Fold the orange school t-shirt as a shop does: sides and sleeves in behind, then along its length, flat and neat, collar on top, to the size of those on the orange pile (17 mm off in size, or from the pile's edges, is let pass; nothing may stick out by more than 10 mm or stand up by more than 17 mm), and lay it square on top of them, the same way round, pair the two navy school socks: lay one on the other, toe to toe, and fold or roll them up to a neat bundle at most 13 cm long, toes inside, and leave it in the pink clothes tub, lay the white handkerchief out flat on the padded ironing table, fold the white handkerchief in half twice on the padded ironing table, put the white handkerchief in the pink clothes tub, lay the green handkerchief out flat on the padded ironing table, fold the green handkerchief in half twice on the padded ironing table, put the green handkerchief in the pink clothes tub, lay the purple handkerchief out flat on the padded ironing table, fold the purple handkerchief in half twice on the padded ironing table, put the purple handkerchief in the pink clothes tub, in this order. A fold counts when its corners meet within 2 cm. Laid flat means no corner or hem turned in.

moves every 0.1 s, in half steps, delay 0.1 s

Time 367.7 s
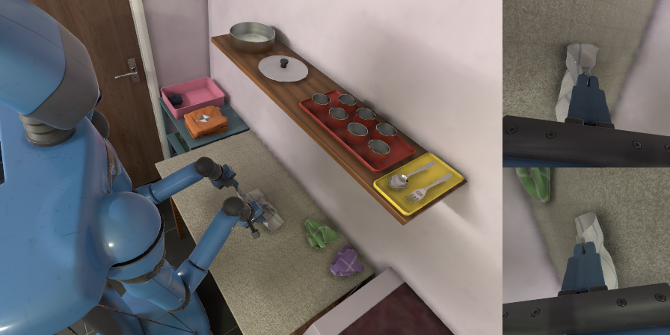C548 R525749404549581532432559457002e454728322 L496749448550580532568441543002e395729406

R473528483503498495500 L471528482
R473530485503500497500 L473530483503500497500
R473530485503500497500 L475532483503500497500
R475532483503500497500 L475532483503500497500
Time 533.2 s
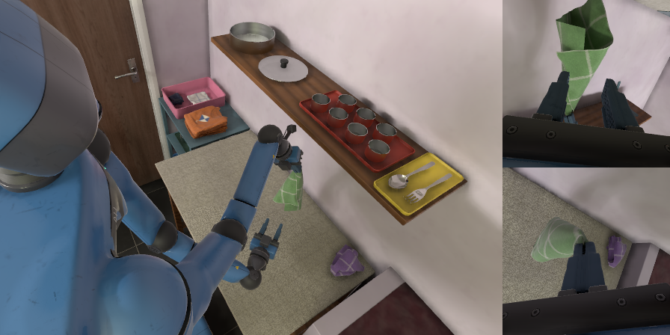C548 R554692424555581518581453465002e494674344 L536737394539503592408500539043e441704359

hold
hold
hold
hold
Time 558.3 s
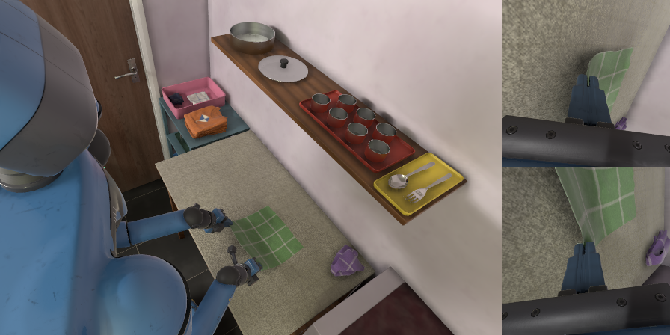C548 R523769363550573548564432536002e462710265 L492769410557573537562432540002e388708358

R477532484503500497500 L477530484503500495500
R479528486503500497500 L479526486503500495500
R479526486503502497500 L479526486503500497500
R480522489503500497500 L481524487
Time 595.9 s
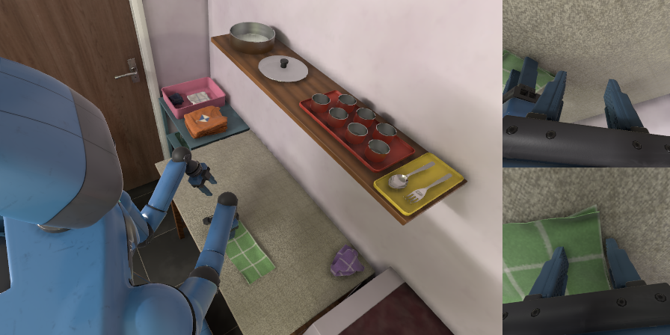C548 R491783407501600499446502584044e477719329 L471753444547588502525484596050e413736377

R503502495
R503502495502500500494
R503502495
R501502496500500500495
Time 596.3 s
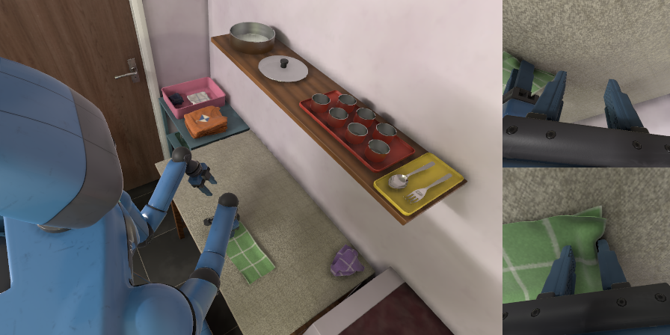C548 R492783406501600499446501584030e477720328 L471753444547588502525484596050e413736377

R503502495
R503502495500498500495
R503502495
R501502494500500500495
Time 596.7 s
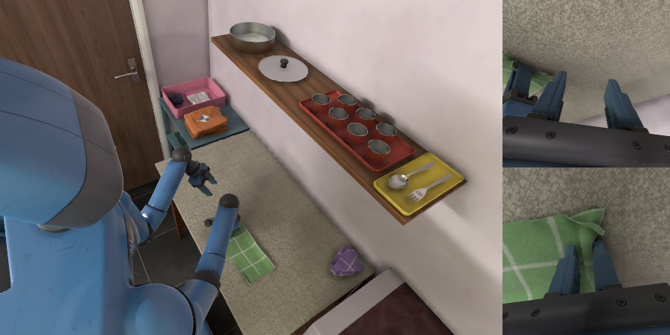C548 R492783405501600499445501584021e477720327 L471753444547588502525484596050e413736377

R504502493
R503502495500500500494
R503502495
R504504493500500500496
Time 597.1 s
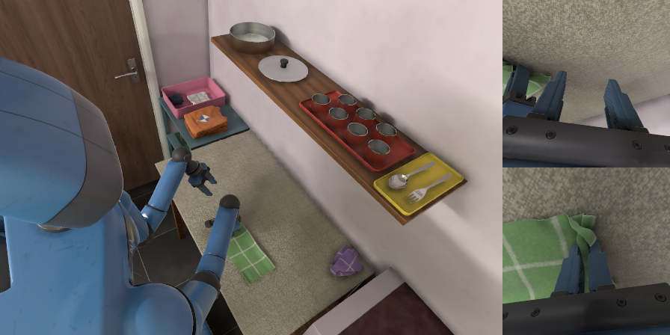C548 R493783404501600499445501584012e477721326 L471753444547588502525484596050e413736377

R504504493
R504502493500500500494
R504504491
R504504493
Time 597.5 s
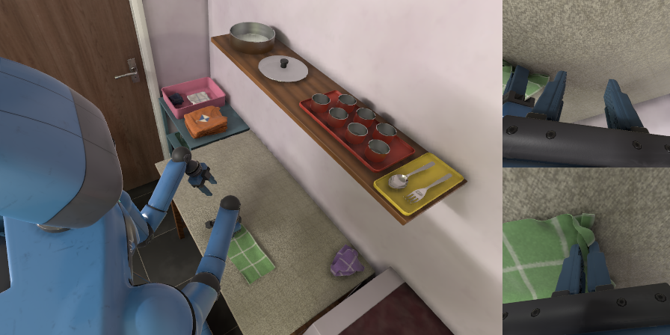C548 R494783404501600500445501584011e477722325 L471753444547588502525484596050e413736377

hold
hold
hold
R501496494500500502500
R502486492503500503500
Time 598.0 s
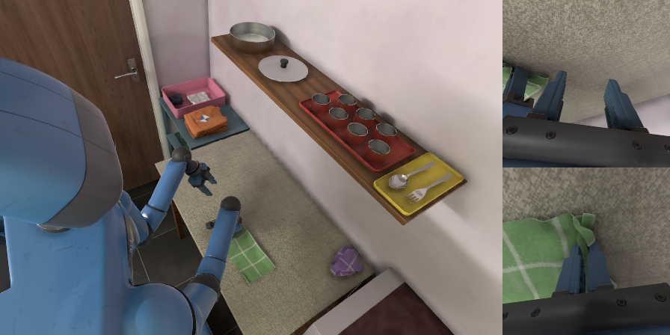C548 R494783403501600500445500584011e477722324 L471753444547588502525484596050e413736377

R503482495507500504500
R503480495505500503500
R503480497505500503500
R503482497505500503500
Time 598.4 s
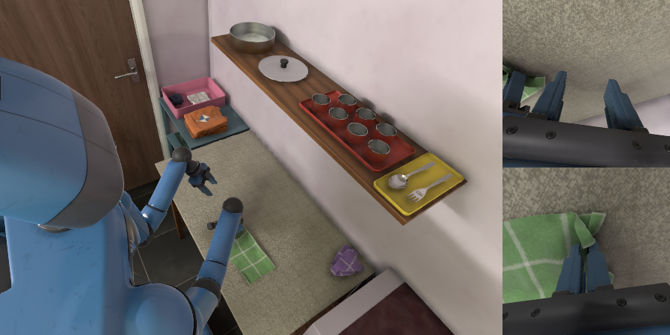C548 R495779402498600504445496584010e478724322 L472753444547588502525484596050e413736377

R500490498
hold
hold
hold
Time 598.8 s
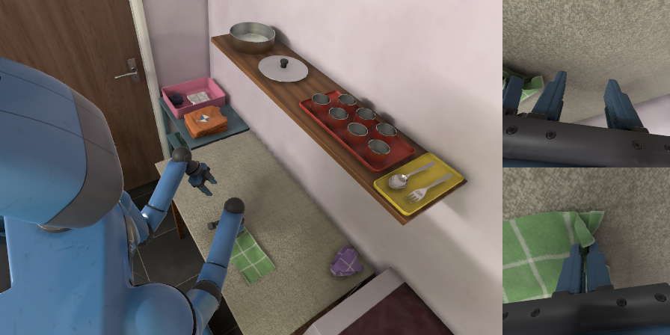C548 R495777401497600506445493583010e478725320 L472753444547588502525484596050e413736377

R497506505496500499500
R494512509495500497500
R493514511493500494500
R493514511493500494500
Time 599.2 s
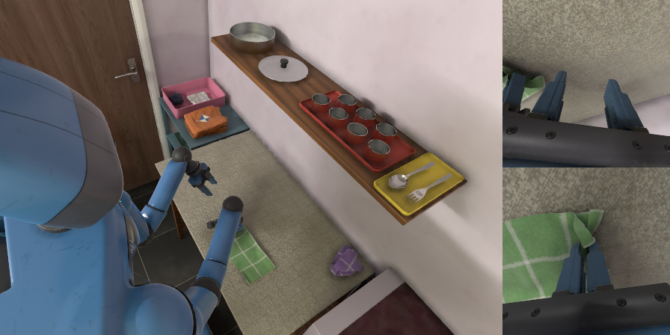C548 R494779402498600503445497584010e478723322 L472753444547588502525484596050e413736377

R494510509
R495506505498500500509
R497502505
R497500505500500500510
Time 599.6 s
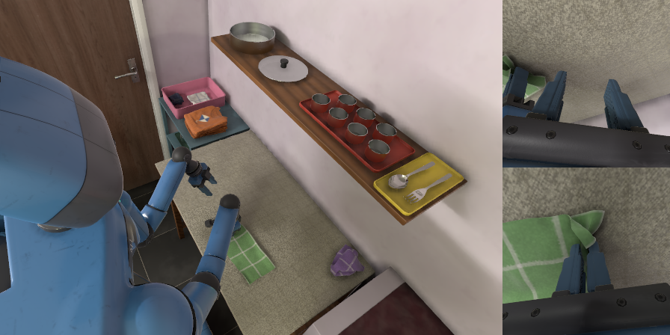C548 R493781404500600500445500584011e477721326 L471753444547588502525484596050e413736377

R497500505502500500507
R497498505502500500507
R497498503
R497500503500500500518
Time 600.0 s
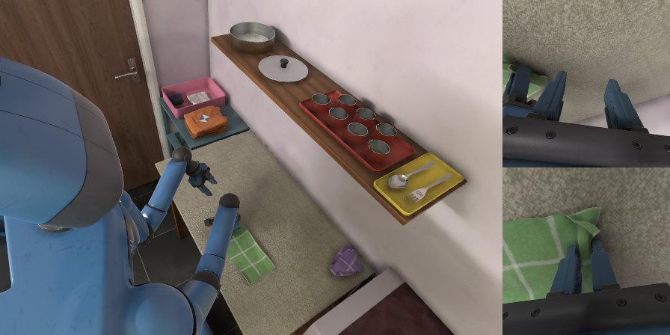C548 R492781406500600501445500584018e477721327 L471753444547588502525484596050e413736377

R497500503
R497496503
R500486502501500496500
R502474500503500495500
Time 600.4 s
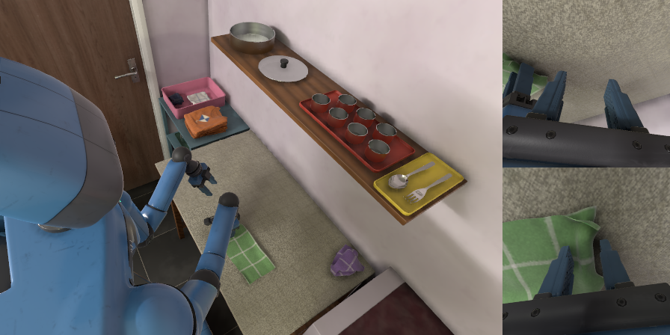C548 R492780406501600501445500584036e477720327 L472753444547588502525484596050e413736377

R502468499506500493500
R503468497504500491500
R502468499504500493500
R504472499504502493500
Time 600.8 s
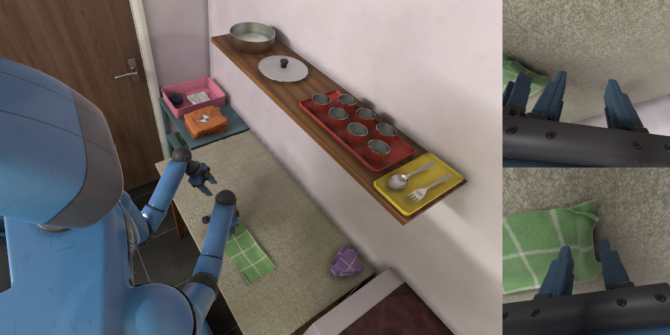C548 R492773406507600504445500584036e475722325 L472753444547588502525484596050e413736377

R502484499
R500494498
R500498500
hold
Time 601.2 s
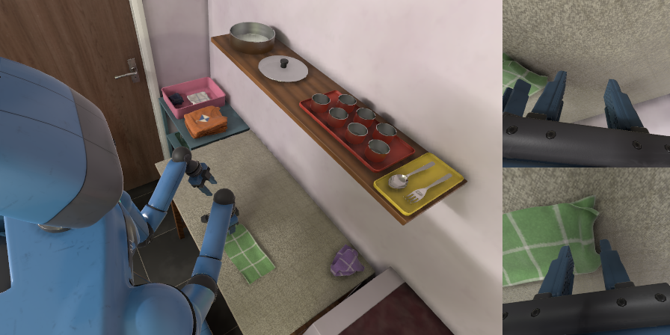C548 R493770406509599506446500584036e475723324 L472753444547588502525484596050e413736377

R500500500500498500488
R495506503500498502500
R493512504499500504476
R490514506497500505500
R490514506497500505480
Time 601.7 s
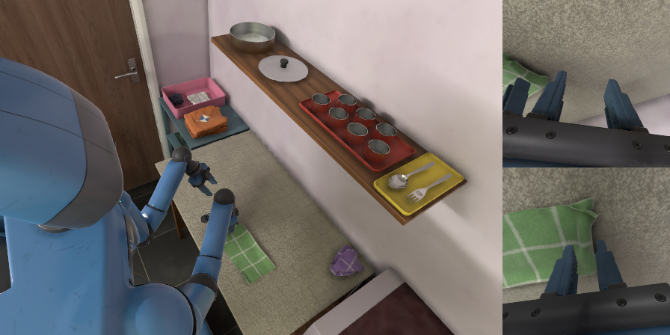C548 R492772407508600505445500584020e475722325 L471753444547588502525484596050e413736377

R490514508497500505500
R490514506497500505500
R493514502
R494516499
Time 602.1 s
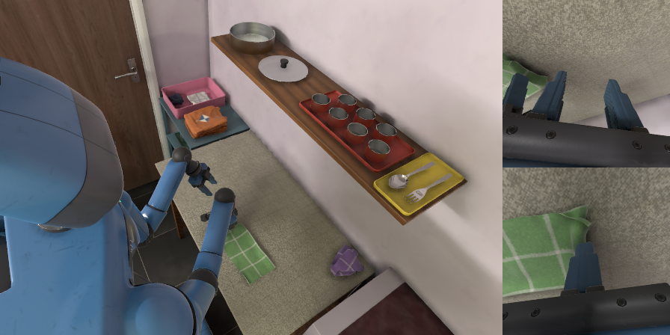C548 R490775408503600502445500584000e475720328 L472753444547588502525484596050e413736377

R494514499
R493514496
R489512493
R486510490
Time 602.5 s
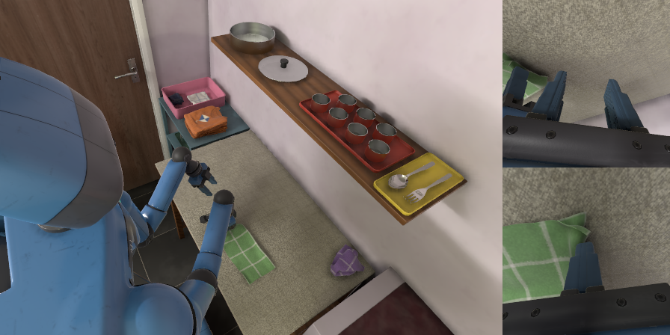C548 R488778408503600502445500584000e475721327 L472753444547588502525484596050e413736377

R484508492
R484508492
R484508490
R482506489
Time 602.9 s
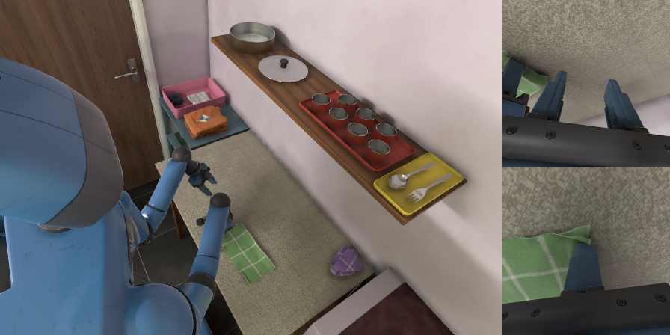C548 R485781406503600502445500584000e473722325 L471753444547588502525484596050e413736377

R482504491
R485504492
R491504496
R494502499
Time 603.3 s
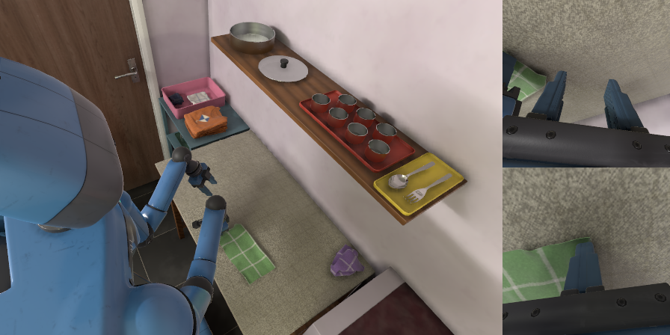C548 R481782404503600502445500584000e472724323 L471753444547588502525484596050e413736377

R498502501
R500500500
R502482500
R508466502500500500516
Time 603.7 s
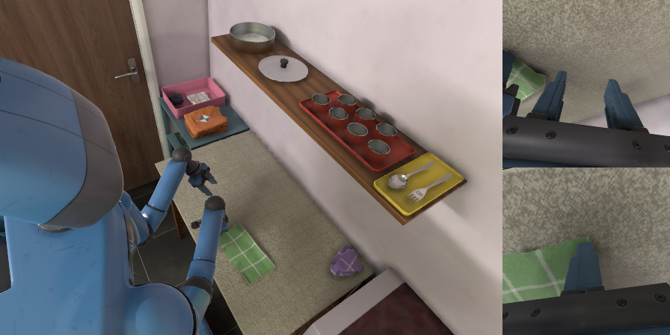C548 R481782404503600502445500584000e471724323 L472753444547588502525484596050e413736377

R517466504500500498500
R525474506503500497532
R527478507503500495500
R527478507503500495540
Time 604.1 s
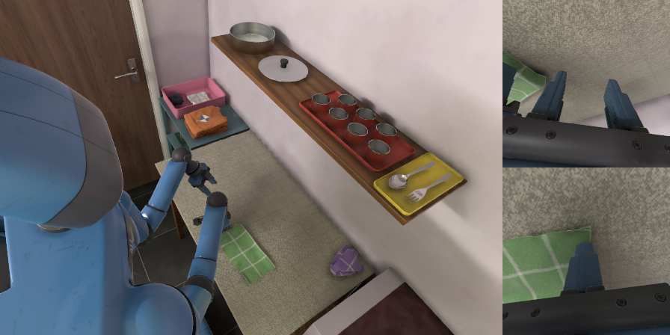C548 R484776405504600503445500584004e472723323 L471753444547588502525484596050e413736377

R527476507503500495529
R525478506503500495500
R516486504
hold
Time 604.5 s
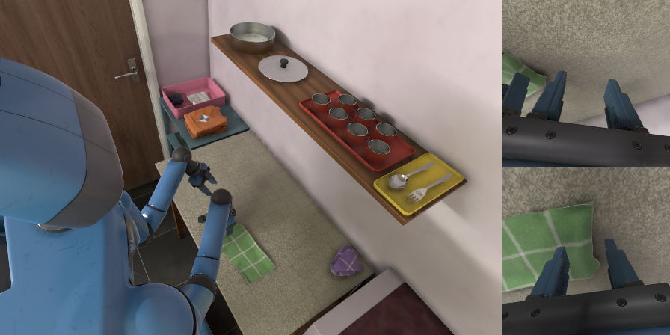C548 R490771406508599506445500584048e474723324 L472753444547588502525484596050e413736377

hold
hold
R502518500497500503500
R504536501492500508500
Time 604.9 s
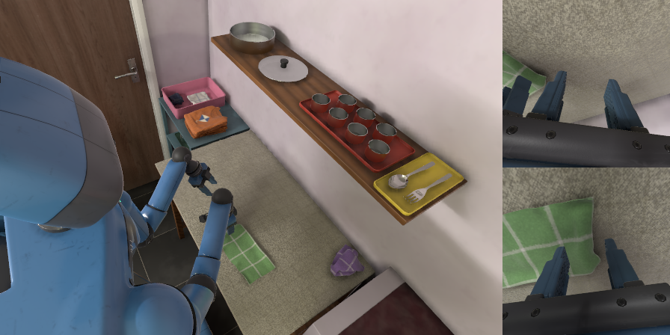C548 R491771406508599506445500584048e474723324 L471753444547588502525484596050e413736377

R506542501491500510500
R506538501493500511500
R504528501496500507500
R500518500
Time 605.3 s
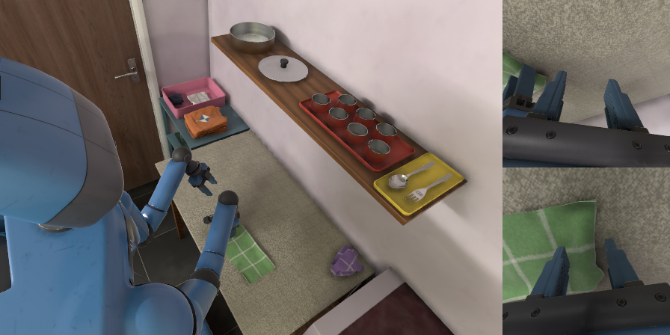C548 R492780407501600500445501584048e476720328 L472753444547588502525484596050e413736377

R500514500
R500512498500500500495
R501508496
R501502496500500500490
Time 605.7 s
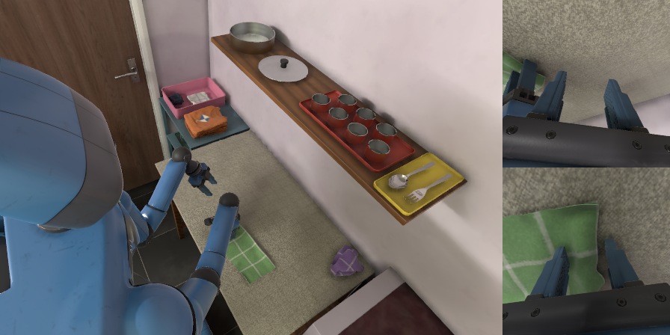C548 R492783406500600499445501584048e477720329 L471753444547588502525484596050e413736377

R503502495
R503502495500500500494
R503502495
R503502495500500500495
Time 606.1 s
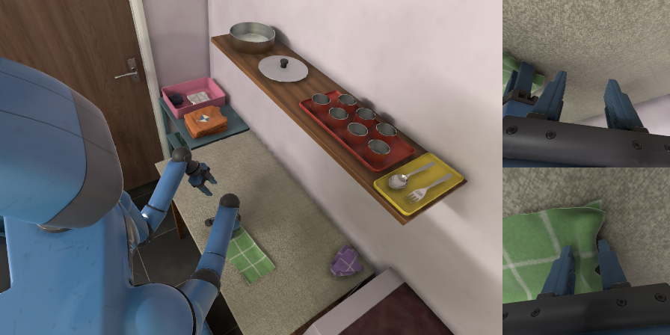C548 R493783406501600499445501584032e477720328 L471753444547588502525484596050e413736377

R503502495
R503502495500500500495
R504502493
R502502492500500500494
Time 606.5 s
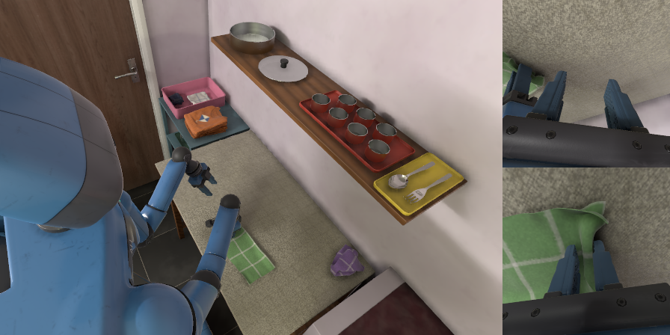C548 R493783405501600499445501584022e477721327 L471753444547588502525484596050e413736377

R504502493
R503502495500500500495
R504502493
R504502493500500500496
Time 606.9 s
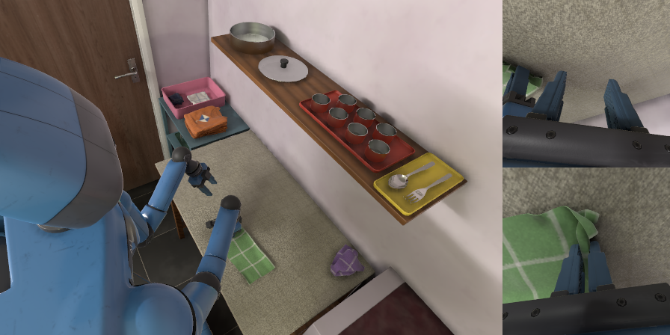C548 R494783404501600500445501584012e477721326 L471753444547588502525484596050e413736377

R504502493
R504502493
R504502493
R503502495
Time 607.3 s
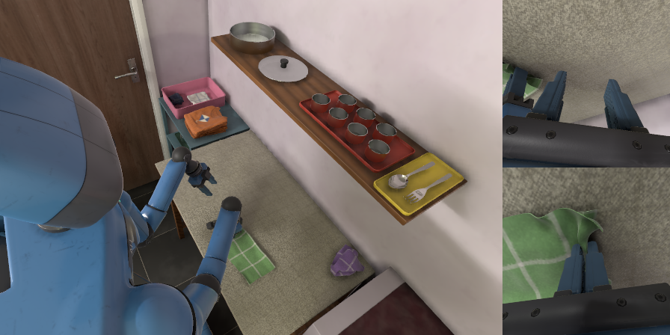C548 R495783402501600500445501584008e477722325 L471753444547588502525484596050e413736377

hold
R501502496
hold
hold
hold
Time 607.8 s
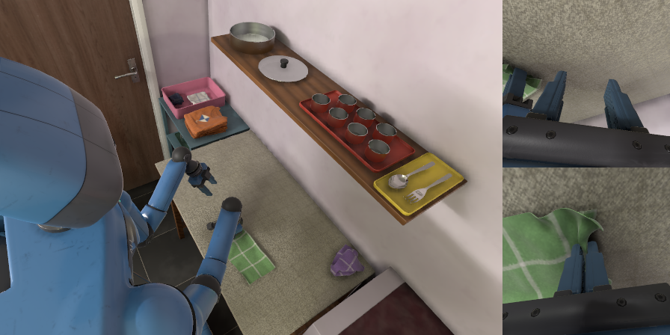C548 R495783402501600500445501584007e478722324 L471753444547588502525484596050e413736377

hold
R501490496502500500500
R501480494503500503500
R503476497505500503495
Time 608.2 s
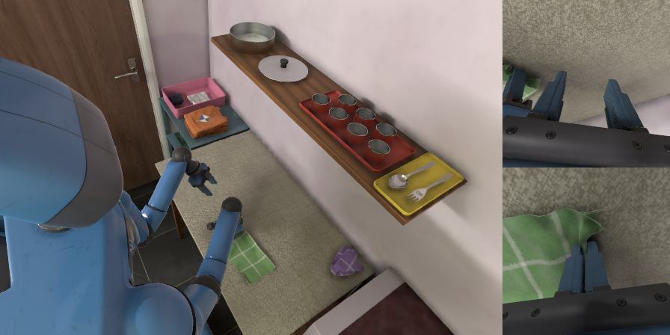C548 R495782402500600500445500584006e477723323 L471753444547588502525484596050e413736377

R503474497505500503500
R501474494505500503500
R501476496505500503500
R500486498503500503500
